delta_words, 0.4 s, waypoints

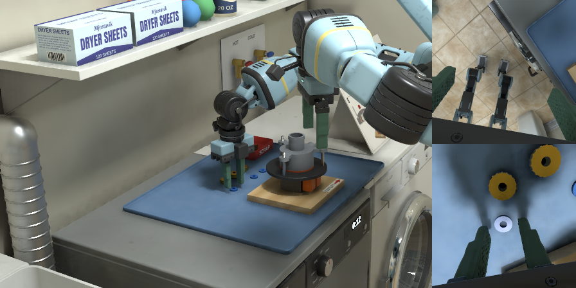R 13 763 1745, 0 100 0, 77 0 64, 34. L 174 488 1344, 0 100 0, -10 0 100, 110. Base. Camera 794, -2 35 94, 100 5 0

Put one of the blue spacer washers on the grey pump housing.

R left 1 down 12 tipaway 0 L right 0 B500500500
